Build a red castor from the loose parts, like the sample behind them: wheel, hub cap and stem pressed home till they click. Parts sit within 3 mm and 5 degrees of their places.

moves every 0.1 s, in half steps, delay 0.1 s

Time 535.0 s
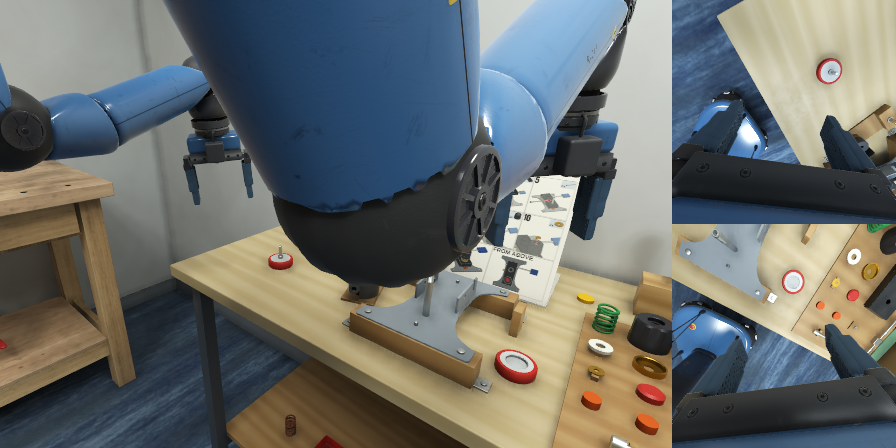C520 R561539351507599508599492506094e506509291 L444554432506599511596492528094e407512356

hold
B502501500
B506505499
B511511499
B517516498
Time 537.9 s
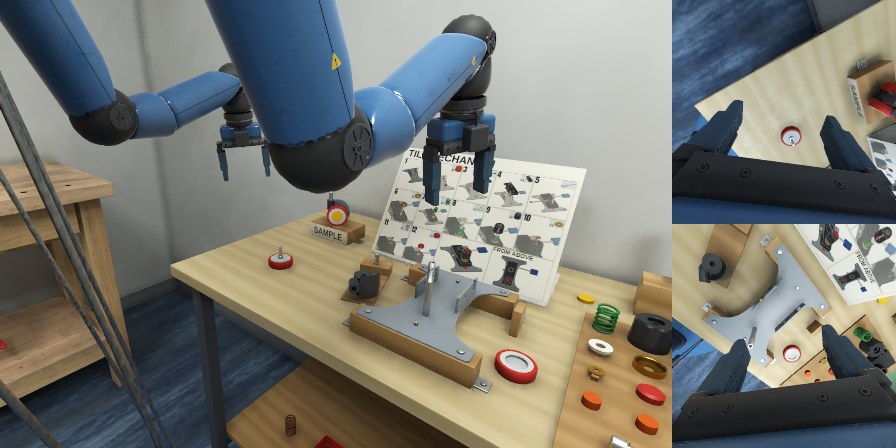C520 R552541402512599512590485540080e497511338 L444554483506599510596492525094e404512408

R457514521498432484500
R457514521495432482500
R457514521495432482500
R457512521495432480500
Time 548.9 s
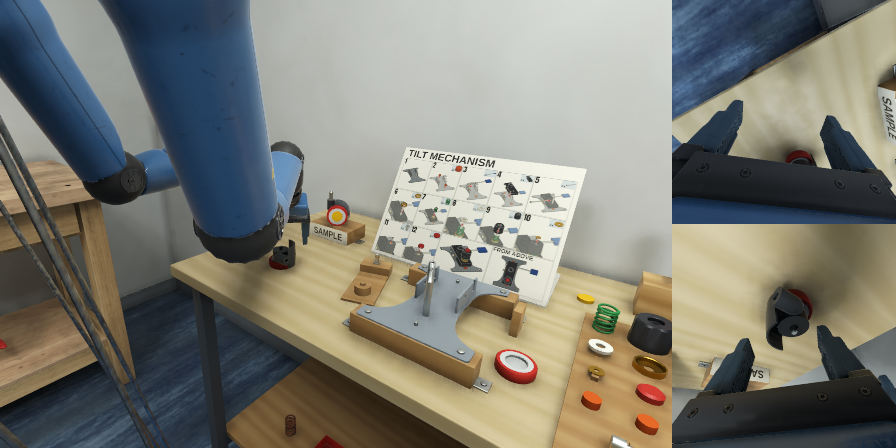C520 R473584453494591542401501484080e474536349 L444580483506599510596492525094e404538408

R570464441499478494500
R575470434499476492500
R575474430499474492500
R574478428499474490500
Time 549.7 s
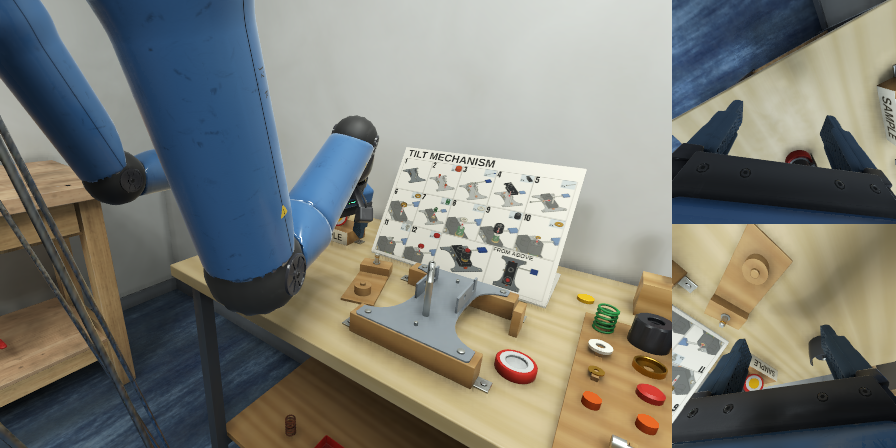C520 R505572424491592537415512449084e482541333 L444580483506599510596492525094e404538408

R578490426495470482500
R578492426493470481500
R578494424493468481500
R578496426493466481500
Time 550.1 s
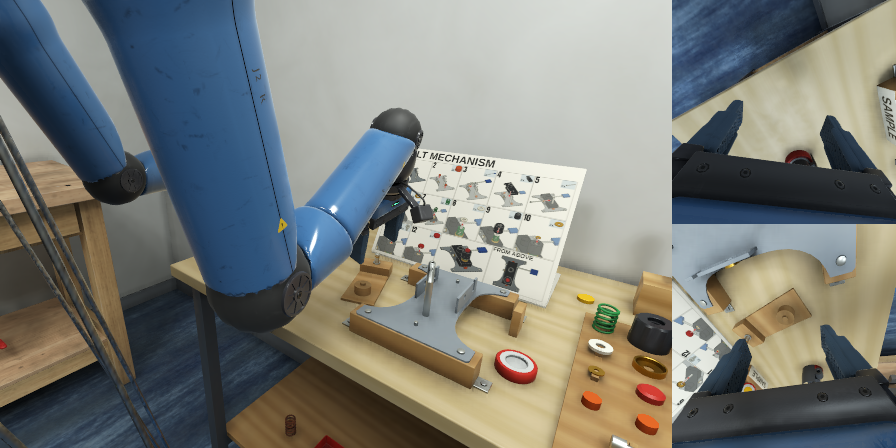C520 R522569408495595532431520431084e484542327 L444580483506599510596492525094e404538408

R580498426491466479500
R582502425489466477500
R580508426488464475500
R580512426488462475500
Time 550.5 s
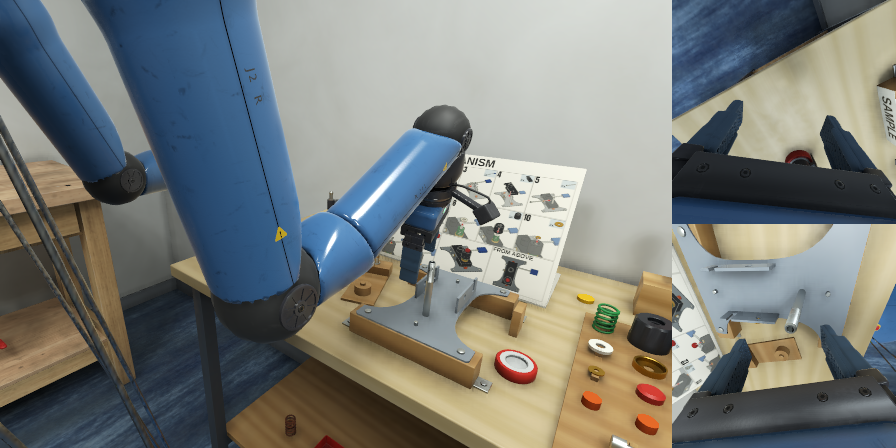C520 R540569391502597526455524414084e486543324 L444580483506599510596492525094e404538408

R582518427486462474500
R583528429482462472500
R579538434480462473500
R574552441480460473500
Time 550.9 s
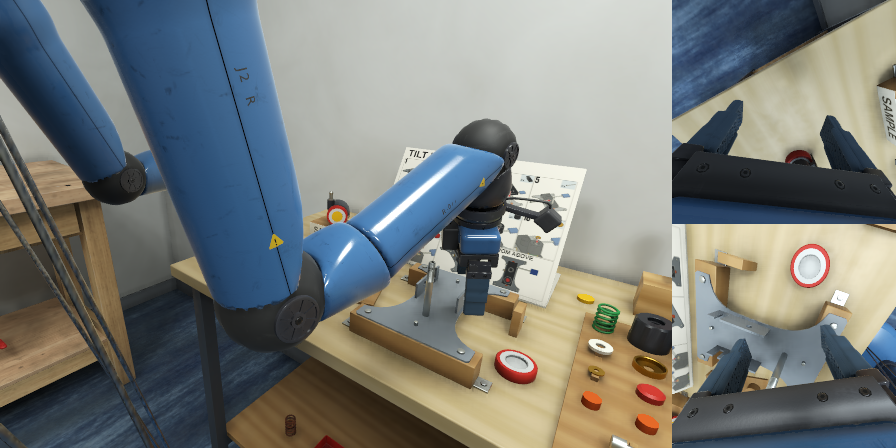C520 R557574376515597517487519403084e487543321 L444580483506599510596492525094e404538408

R568564452478460471500
R550566468478466475500
R532558485483474480500
R516534496490484487500
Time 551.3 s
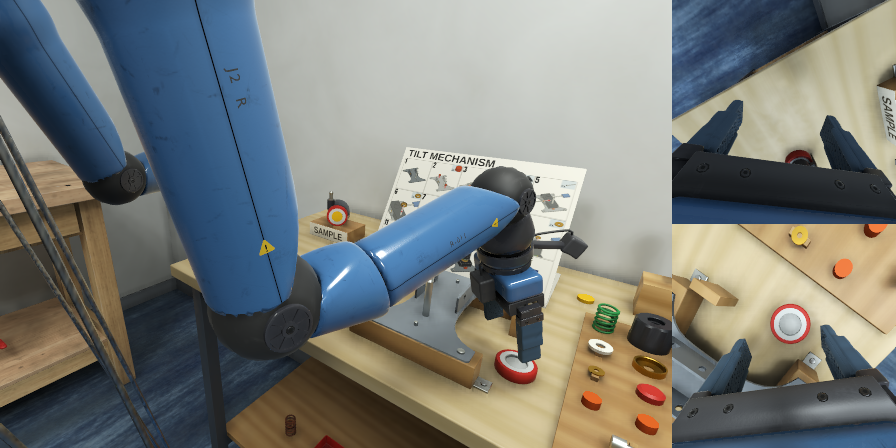C520 R570587367529595509517504401084e487543319 L444580483506599510596492525094e404538408

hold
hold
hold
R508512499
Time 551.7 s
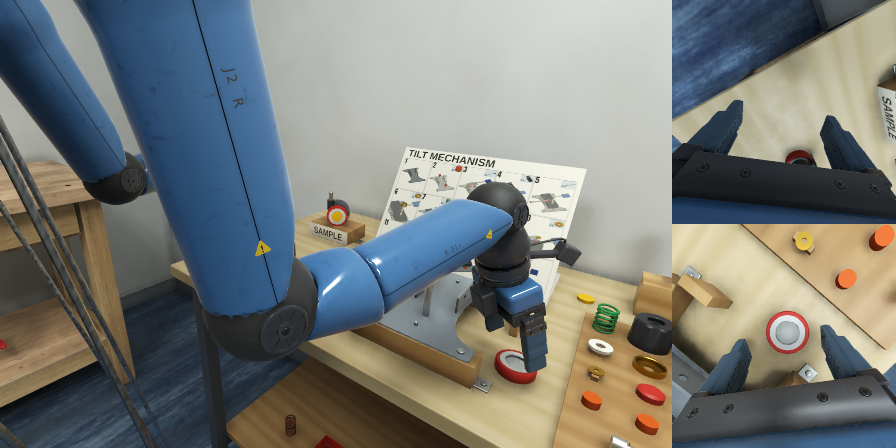C520 R571590367532594507521500402084e486543319 L444580483506599510596492525094e404538408

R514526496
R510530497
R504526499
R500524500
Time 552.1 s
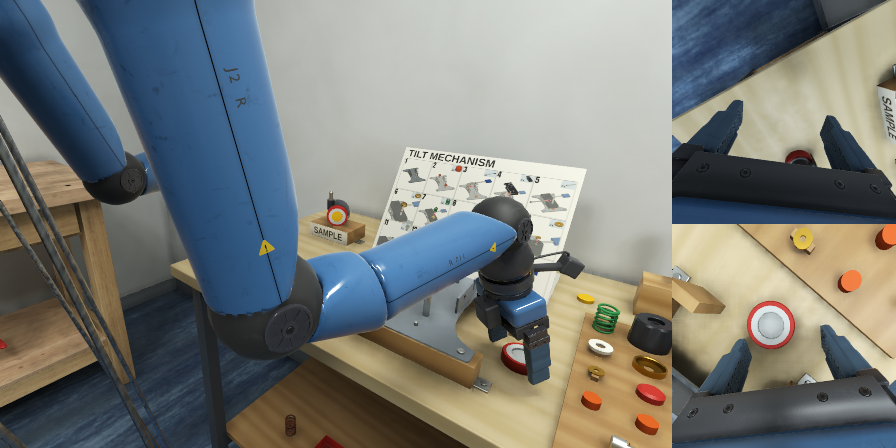C520 R573596366532595507521500402084e487543319 L444580483506599510596492525094e404538408

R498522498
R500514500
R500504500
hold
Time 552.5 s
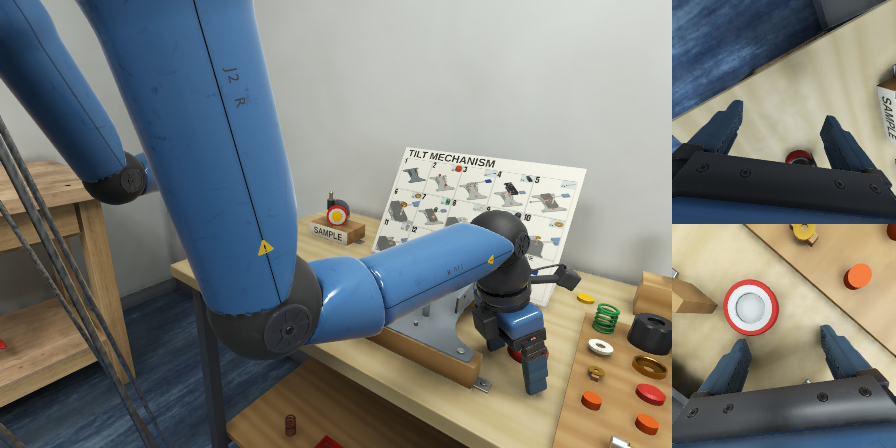C520 R573600366532594507521500402084e487543319 L444580483506599510596492525094e404538408

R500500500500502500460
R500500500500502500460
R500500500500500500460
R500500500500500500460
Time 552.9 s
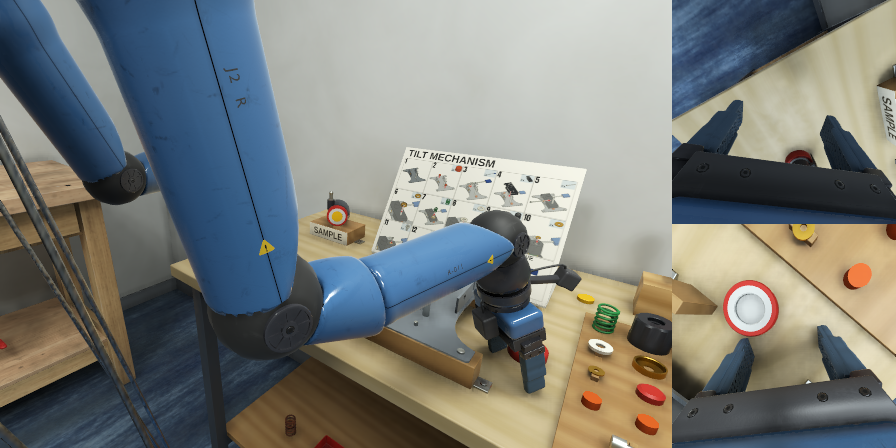C520 R573600366532594507521500402063e487543319 L444580483506599510596492525094e404538408

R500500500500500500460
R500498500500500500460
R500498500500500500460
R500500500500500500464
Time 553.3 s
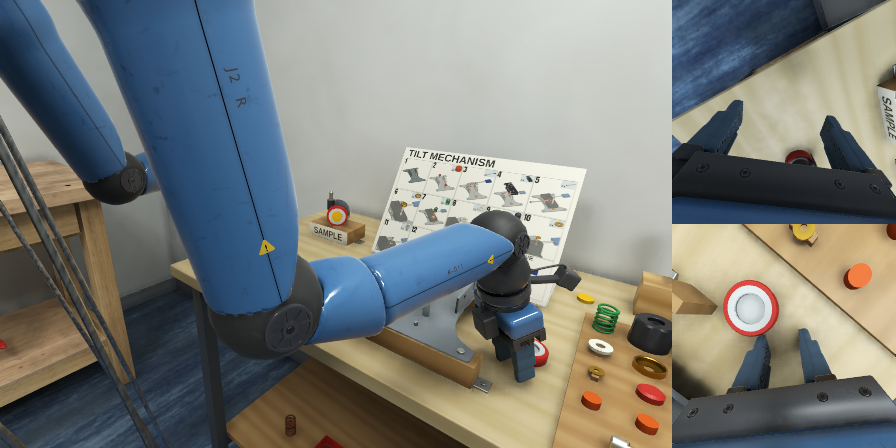C520 R573600366532595507520500402021e487543319 L444580483506599510596492525094e404538408

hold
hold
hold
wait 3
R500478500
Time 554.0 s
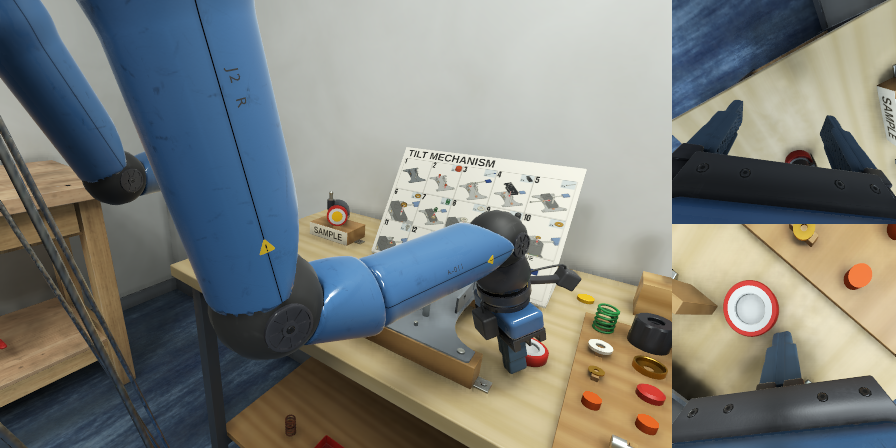C520 R573600366532595507521500402000e487543319 L444580483506599510596492525094e404538408

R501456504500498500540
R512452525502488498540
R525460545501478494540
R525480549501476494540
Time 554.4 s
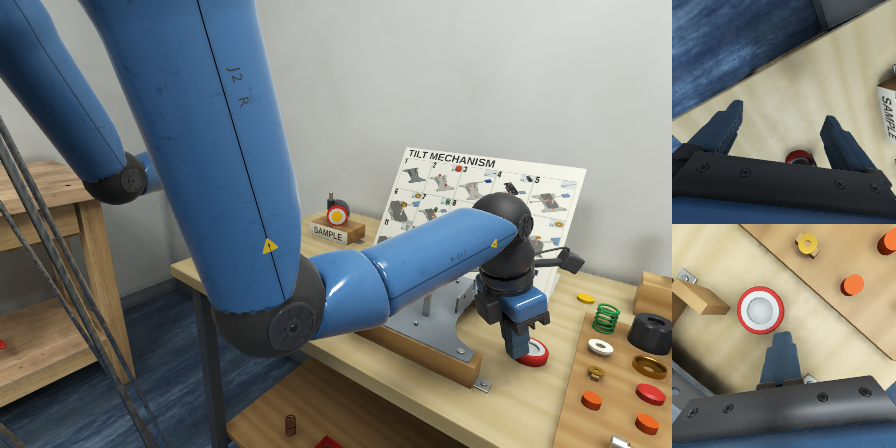C520 R574592368532594509524501403000e488543320 L444580483506599510596492525094e404538408

R522500543501480496540
R512504525501488496540
R503500508500496498540
R500500500500500500540
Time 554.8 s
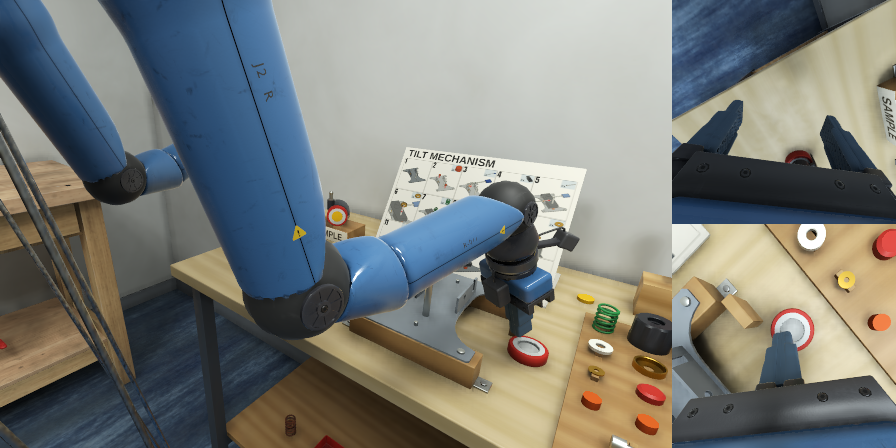C520 R579591377535593514538500408012e493541324 L444580483506599510596492525094e404538408

R500498498500500500540
R500500498500500500540
R500500500500500500540
R500500500500500500531
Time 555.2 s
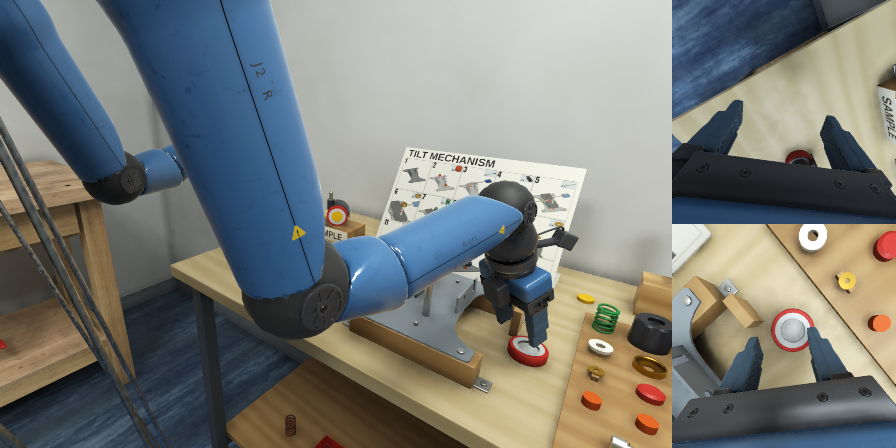C520 R579591377534593514538500408069e493541324 L444580483506599510596492525094e404538408

hold
hold
R508512503502502500500
R515524506
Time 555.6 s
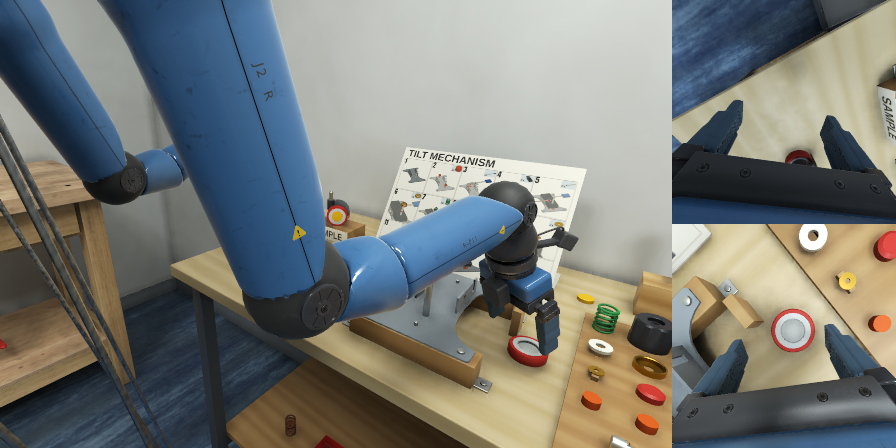C520 R579590377534593514538500408093e493541324 L444580483506599510596492525094e404538408

R513526504
R504524501
R500526500
R498524498
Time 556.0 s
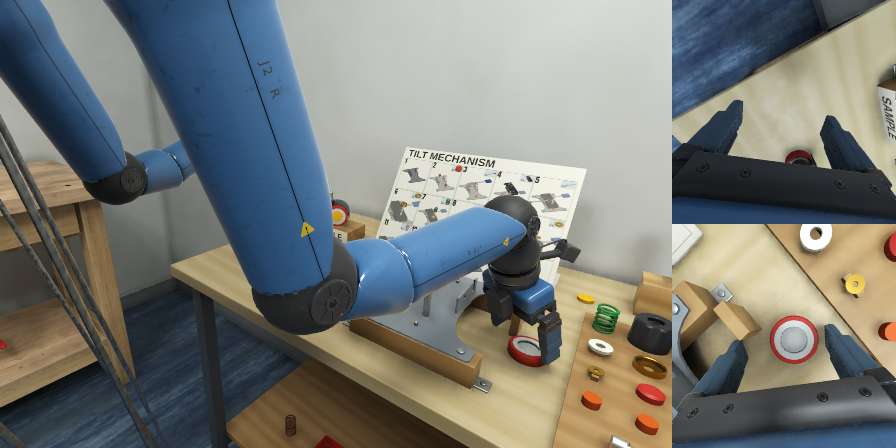C520 R581596378535593514537500407093e495541325 L444580483506599510596492525094e404538408

R498512500
hold
R500500500
R500500500500500500460
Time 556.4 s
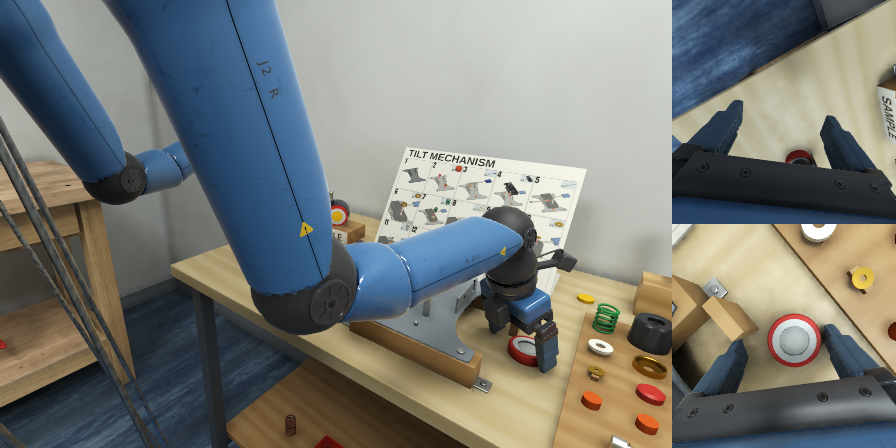C520 R581599378535593514537500407093e494541325 L444580483506599510596492525094e404538408

R500500500500500500460
R500500500500500500460
hold
R500500500500500500460
R500500500500500500460
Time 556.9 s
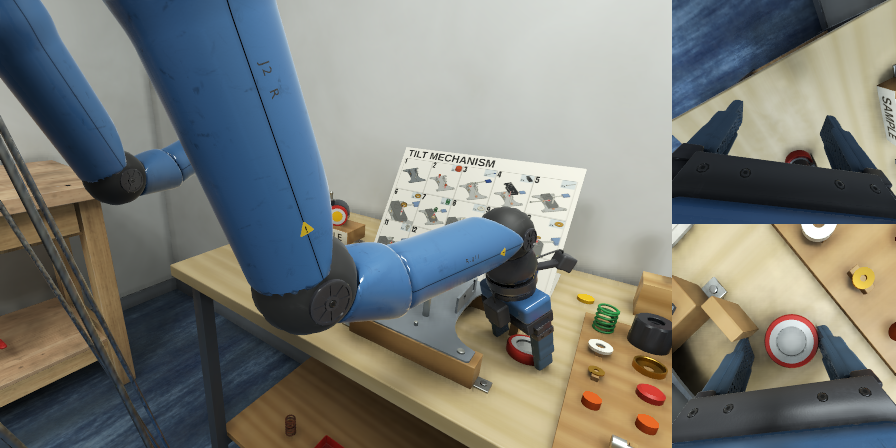C520 R581600378535593514537500407063e495541325 L444580483506599510596492525094e404538408

R500500500500500500460
R500500500500500500490
R500500500500500500490
R500500500500500500490
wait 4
R498472500 L480500515
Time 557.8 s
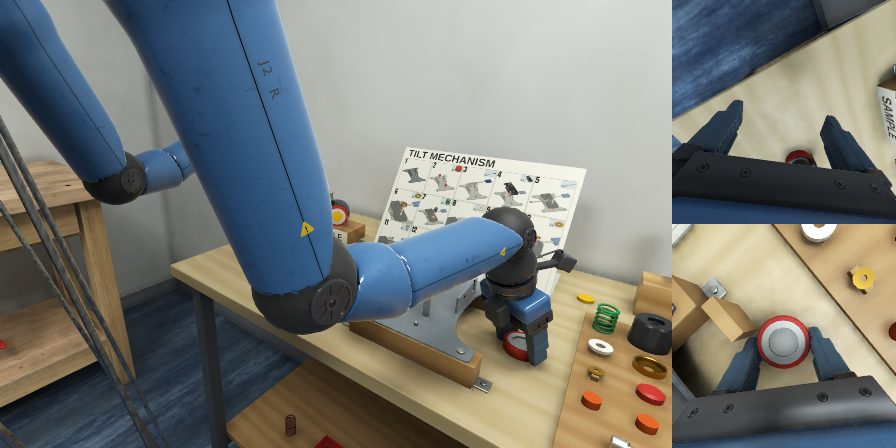C520 R581600378535593514537500407058e495541325 L444580483506599510596492525094e404538408

R496442501501500496500 L456500533
R485422508504502489500 L440498545
R470412518506506485500 L433498552
R458412532506506485500 L440500545
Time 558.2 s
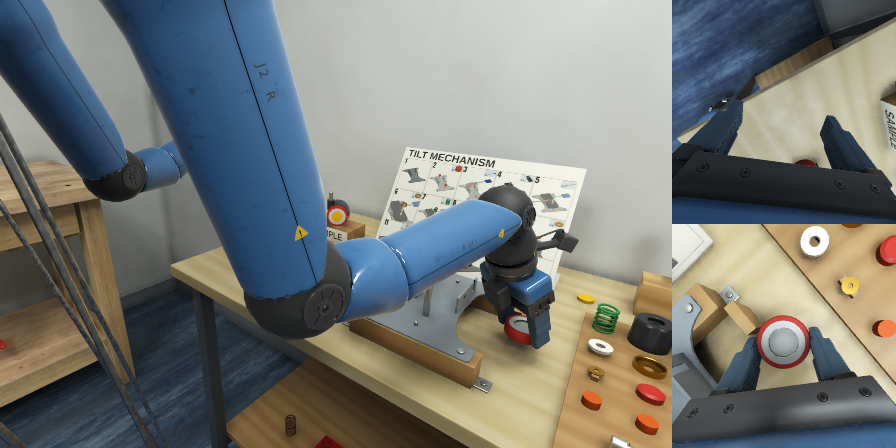C520 R579587379540590516536500407058e490542323 L434580491506599510596492525094e401536413

R452420543506506485500 L454500533
R443438555506506487500 L476498518
R437452564506506489500
R433466566504506489500
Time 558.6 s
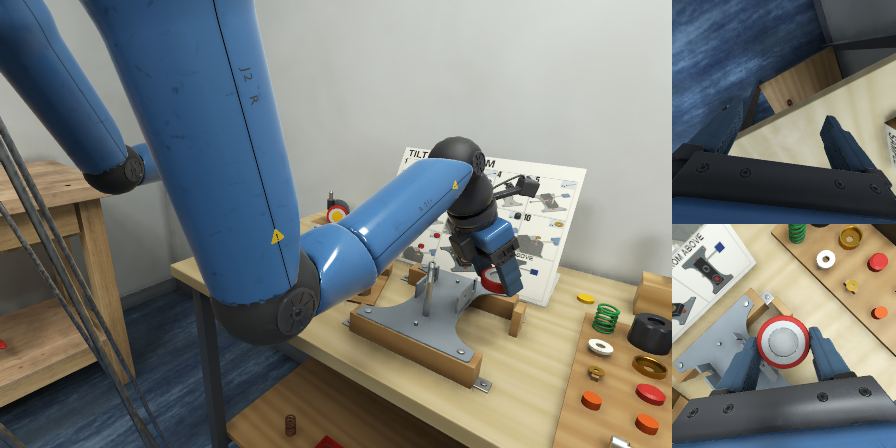C520 R569572388549585517532501405058e486543323 L426580497506599510596491525094e400535415

R429476569505506491500
R426486572505506493500 L500500500
R421494568503506495500
R421500566504506497500
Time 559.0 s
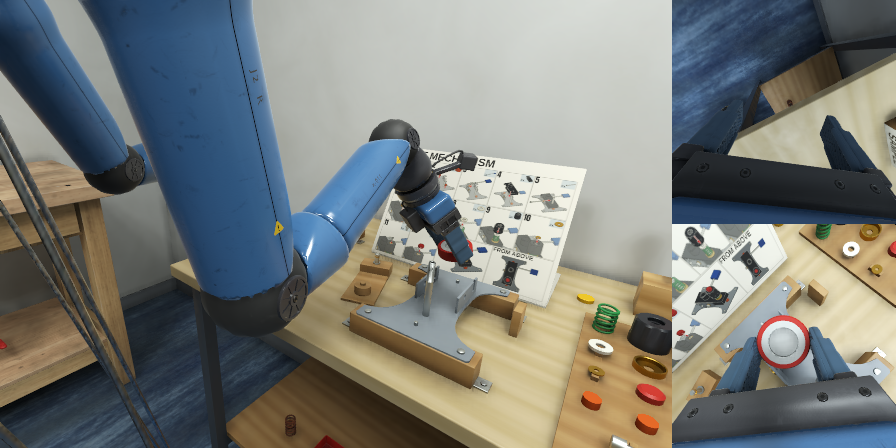C520 R553566403556581518528502404058e482543327 L426580497506599510596492525094e400535415

R421504566504506499500
R418510562502506500500
R416512559500506502500
R411516553501506504500
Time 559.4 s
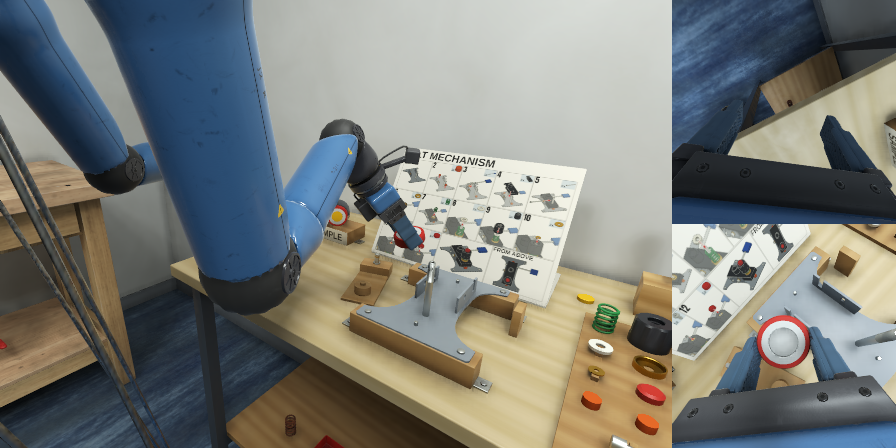C520 R535567418559579516523503403058e480541334 L426580497506599510596492525094e400535415

R411518551501506506500
R408518548501506508500
R405520542499506508500
R404522534497506510500
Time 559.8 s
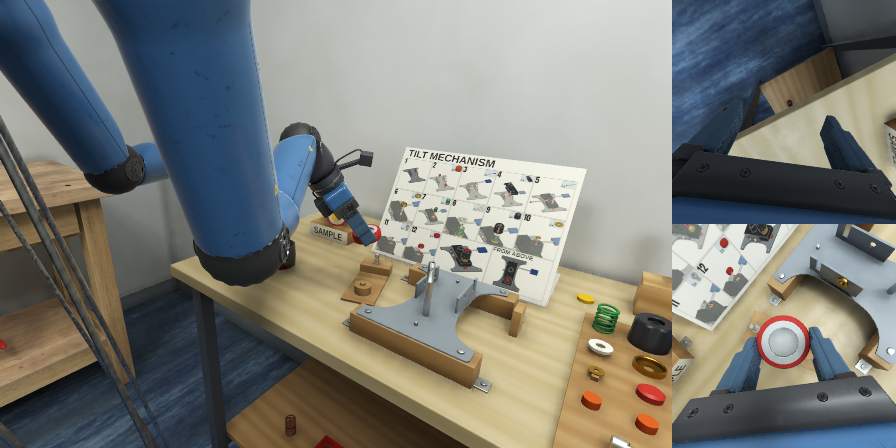C520 R513572431556582513517504402058e474538345 L426580497506599510596492525094e400535415

R401522529498506512500
R398520523498506512500
R395520517496506515500
R396520507496506517500
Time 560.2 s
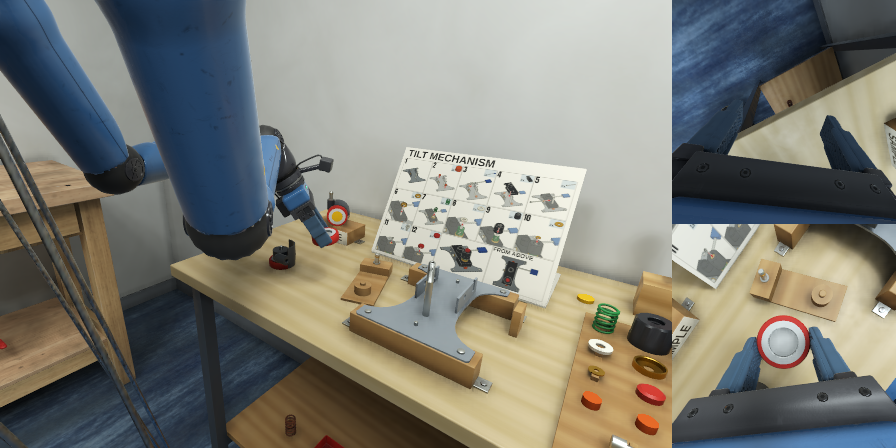C520 R490576437550586509512503401058e468534353 L426580497506599510596492525094e400535415

R397518501494506517500
R412514495494506515500
R432508492496506513500
R463504493
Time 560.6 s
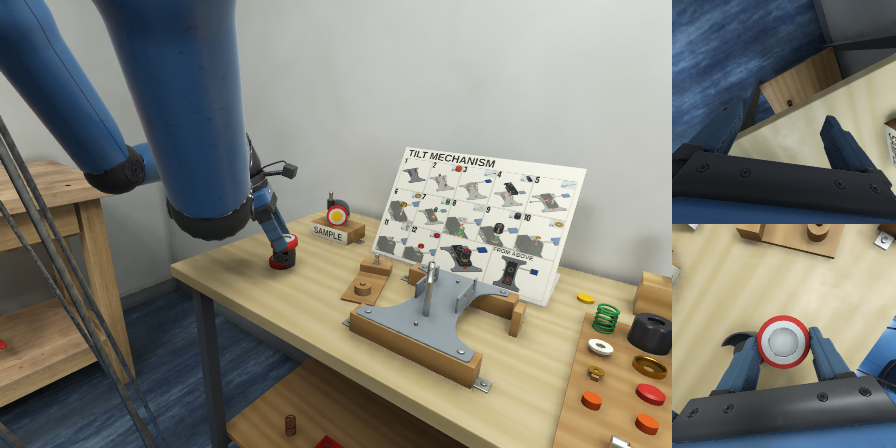C520 R471580437541591504507501400058e464532356 L426580497506599510596492525094e400535415

hold
hold
hold
hold
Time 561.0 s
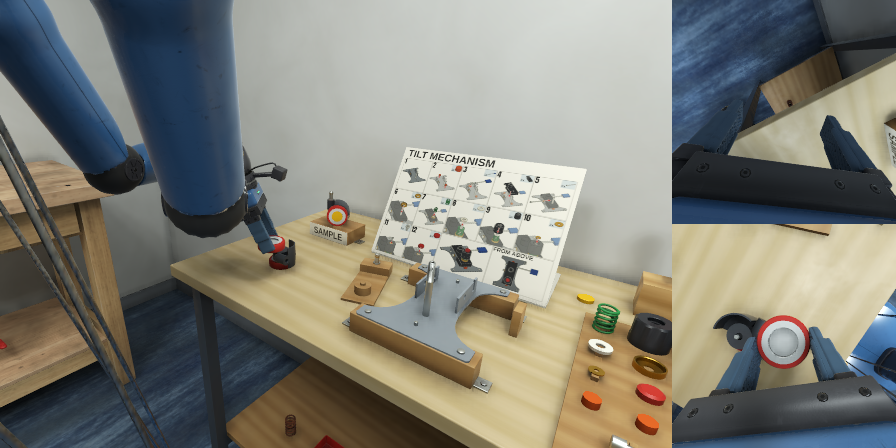C520 R466581436538593502506500400058e462531357 L426580497506599510596492525094e400535415

hold
R504502526
R508506551
R509506563500498502500
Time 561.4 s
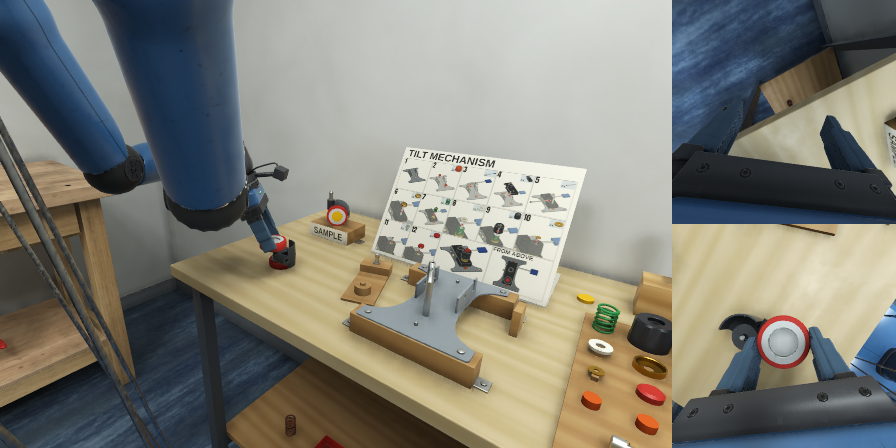C520 R467581442538592502506500400058e462528362 L426580497506599511596492525094e400535415

R507508564
R506510552
R504514538
R501520518
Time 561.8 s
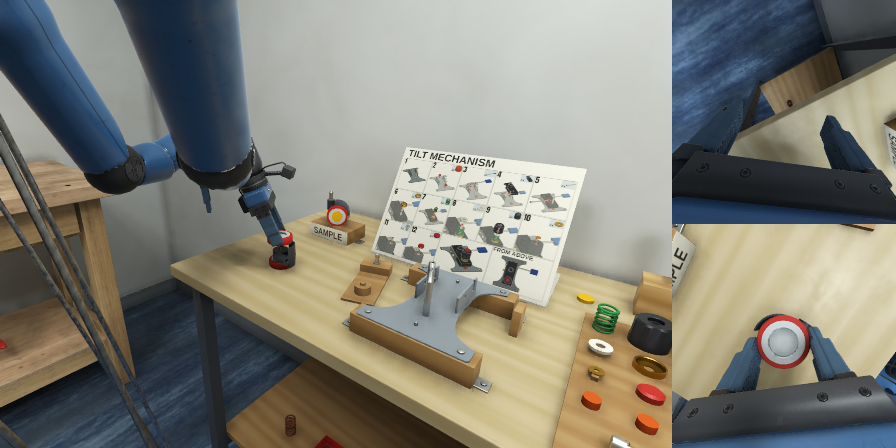C520 R469584453537593502507500400058e461518374 L426580497506599510596492525094e400535415

R501522504
R500524498
R500522500
R500520500
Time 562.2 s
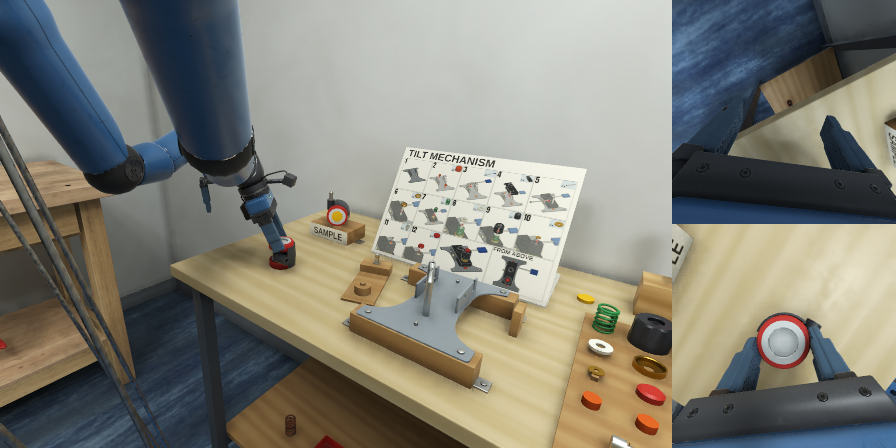C520 R469589454537593503506501400059e461516376 L426580497506599511596492525094e400535415

R500522498
R500530498
R500534498
R500536498
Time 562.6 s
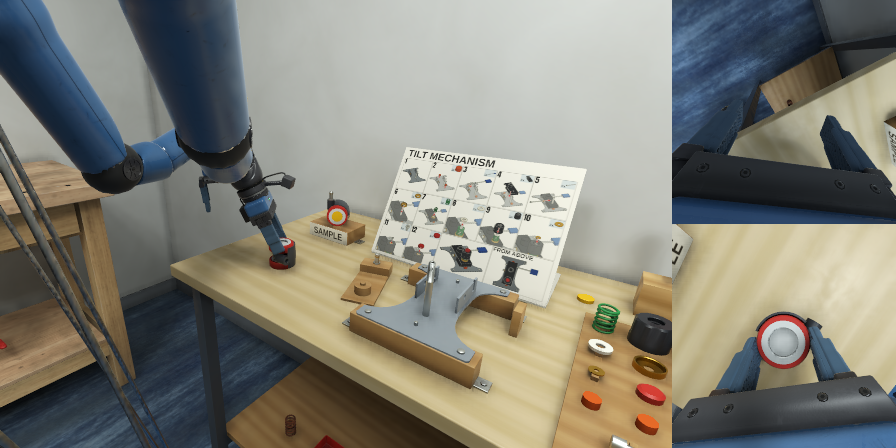C520 R469589454539592503506501400059e460513378 L426579496506599511596491525094e400535415

hold
hold
R502528498
R502520498
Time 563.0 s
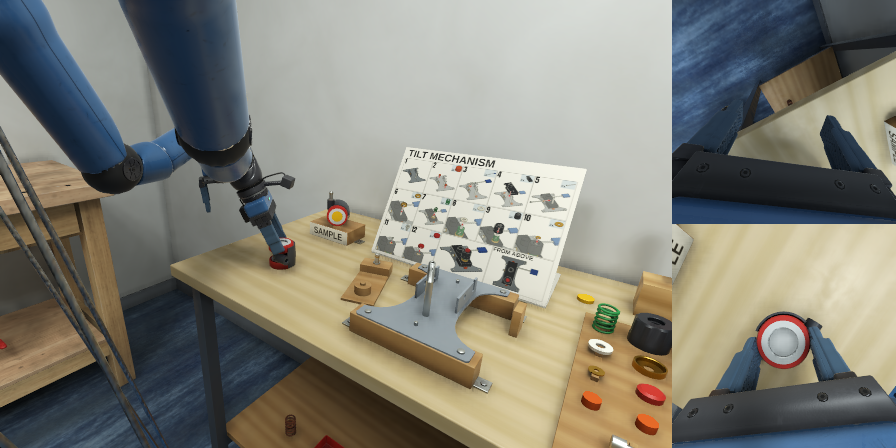C520 R469589454539592503506501400058e460514377 L426579496506599511596491525094e400535415

R502512498
R500502498
R500494498
R500488498
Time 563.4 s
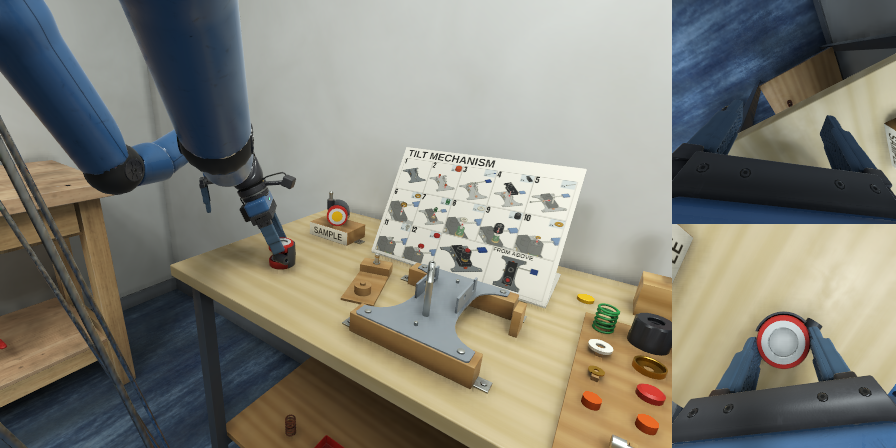C520 R469589454538593503507501400058e461516376 L426580497506599510596492525094e400535415

hold
R500492498
hold
R500498500
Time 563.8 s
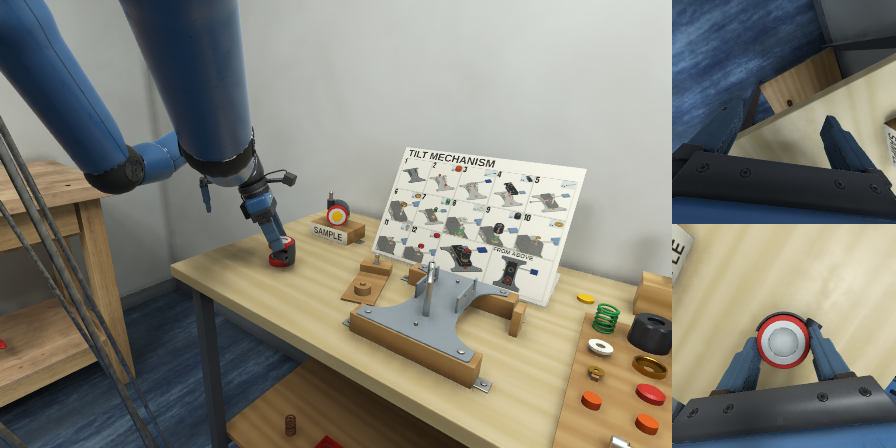C520 R469588454537593503507500400058e461517375 L426580497506599511596492525094e400535416

hold
hold
hold
R500504500
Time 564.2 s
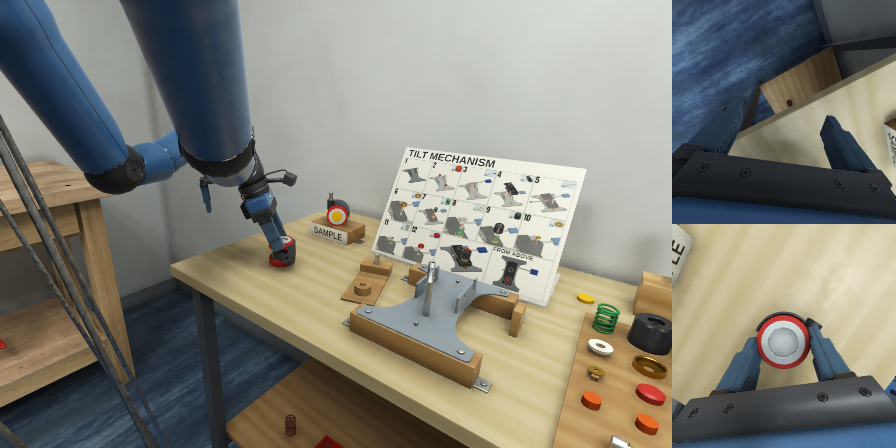C520 R469588454537593503507500400058e461517375 L426580497506599510596492525094e400535415

R500510500500500500521
hold
hold
R500500498
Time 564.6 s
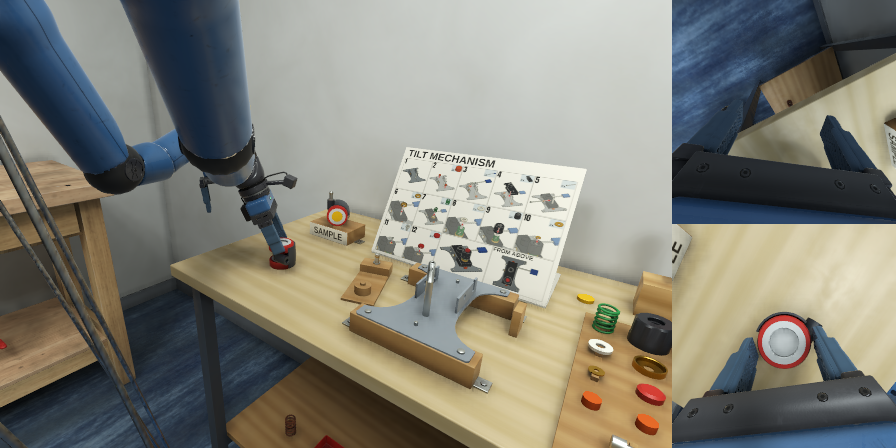C520 R469589454537593503507500400080e461516376 L426580497506599510596492525094e400535415

hold
hold
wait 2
R504476497502506500474
R511452494508516501500
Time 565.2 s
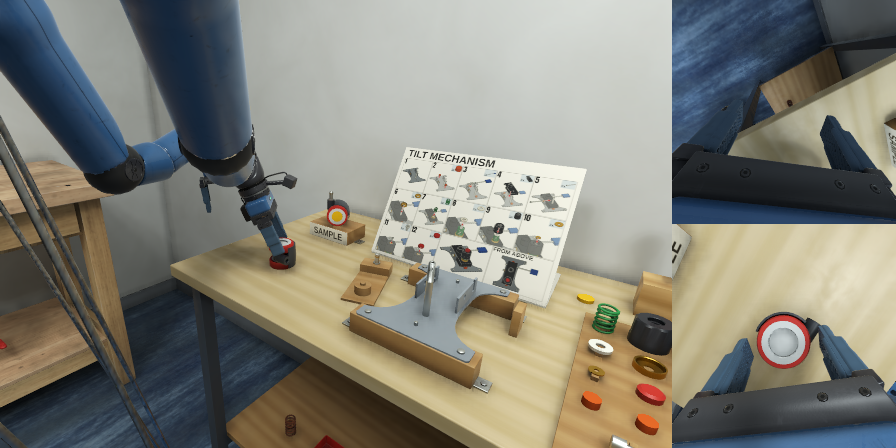C520 R469588454537593503506500400079e461517375 L426580497506599510596492525094e400535415

R534450483521542503500
R556460472531570504500
R570468466535584505500
R573474463537586505500
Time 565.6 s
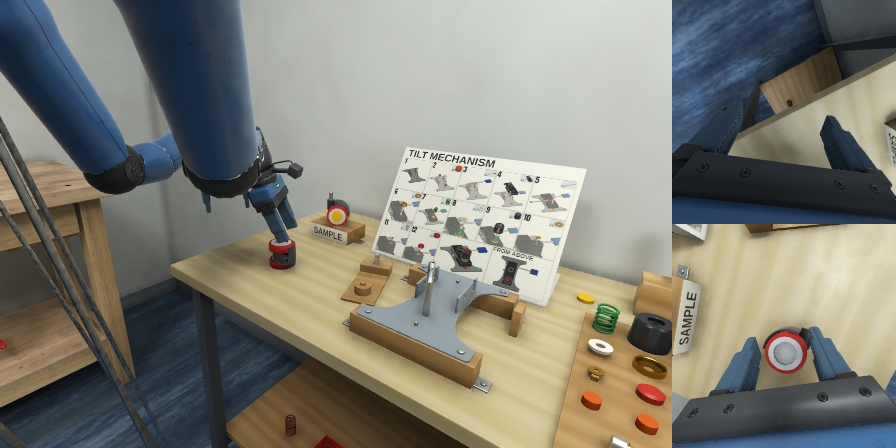C520 R476579451536593505476515404053e465523368 L426580497506599510596492525094e400535415

R573480463537584505500
R574484465537584507500
R574486465536584509500
R573486463536584509500
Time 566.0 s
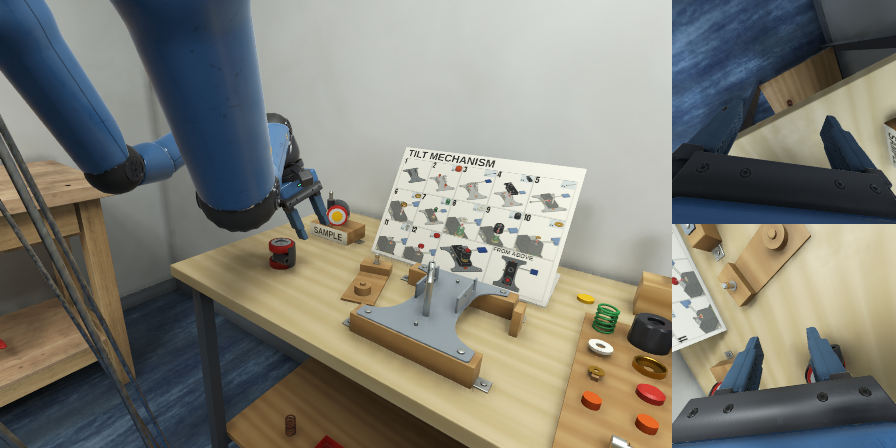C520 R494574442536593509419535454053e474532357 L426580497506599510596492525094e400535415

R573488463536584509500
R575490463538584509500
R573490463538584509500
R573492463536582511500
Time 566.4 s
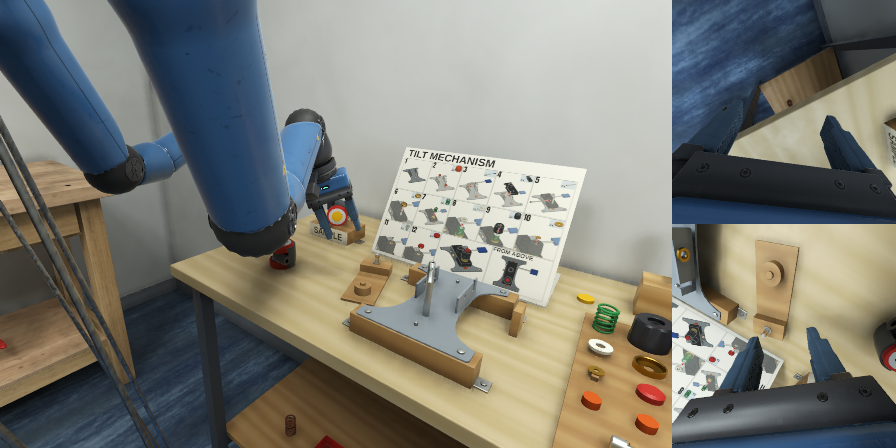C520 R511571433535593512408532522053e479536348 L426580497506599510596492525094e400535415

R574494465536582513500
R574494465536584513500
R573492463537584515500
R574492465539582515500
